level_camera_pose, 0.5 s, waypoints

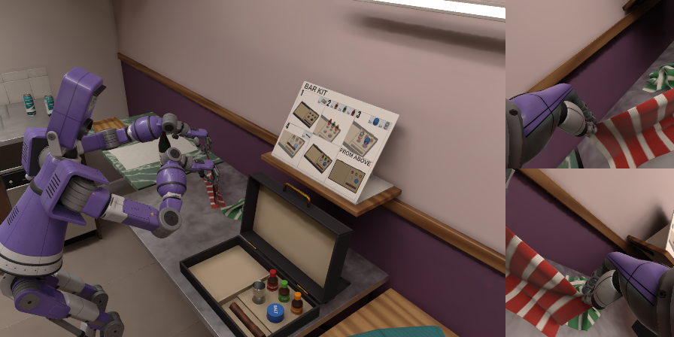R -170 934 1590, 36 93 10, 89 -38 26, 0, tips 15 36 124, 22 49 125, 4 50 125, -12 47 122. L -222 910 1831, 29 95 9, -92 30 -26, 0, tips 14 -38 126, 20 -52 126, 3 -51 126, -13 -47 121. Base. Camera 1077, 0 48 88, 100 0 0
R458733647536593510589462526000t500500500i500500500m500500500r500500500 L444727708529595509408530474000t500500500i500500500m500500500r500500500 B500500500

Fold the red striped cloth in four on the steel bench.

R439752642551585515581447524000t502522491i497486494m501494496 L425750702550585515418552476000t504473489i499515494m502507497
